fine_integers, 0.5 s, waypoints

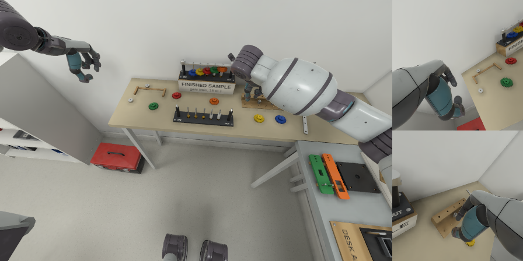R 755 -179 73, 4 0 -100, 47 -88 3, 10, tips 21 36 154, 23 80 155, 8 54 93. L 639 490 205, 1 1 -100, -100 -5 -1, 18, tips 24 -31 133, 26 -85 136, 9 -54 93. Base. Camera 205 10 577, 53 8 -84, 15 -99 0
75503,-17941,7269,30305,7656,663,1024,2098,3629,15352,2336,7987,15488,833,5398,9272,63915,48975,20529,-22722,21530,18,1768,2425,-3138,13303,2567,-8471,13558,869,-5422,9272,0,0,0

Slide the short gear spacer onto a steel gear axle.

78714,-23302,5600,30879,2349,644,1048,2099,3592,15349,2296,7994,15453,816,5412,9268,63927,48991,20560,-22724,21533,10,1776,2413,-3202,13223,2566,-8484,13565,813,-5409,9256,14,-15,1
